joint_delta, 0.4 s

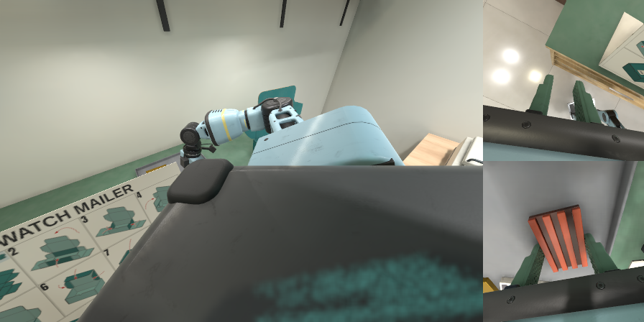R joints 72 79 -73 97 92 -67 -47, 421 -472 899, 10 20 -98, -88 47 1, 58. L joints 115 65 -92 130 80 -75 -135, 433 242 1080, 39 -16 -91, -38 -93 0, 30. Torso joints 485. Base. Head -73 41. Camera 81 -80 1415, 22 -72 -66, -96 -29 0

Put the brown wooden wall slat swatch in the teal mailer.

R510508511511504481508489 L500501500501500500500500
